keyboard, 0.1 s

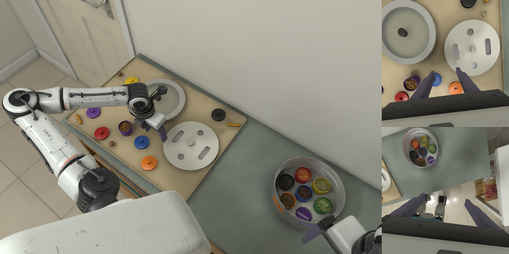R 261 652 63, 0 100 0, 46 0 -89, 128. L -157 930 553, 7 99 9, 80 0 -60, 68. Base. Camera 1808, -2 85 53, 100 3 0

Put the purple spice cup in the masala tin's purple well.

L> a22 f3 w9 k1 q4
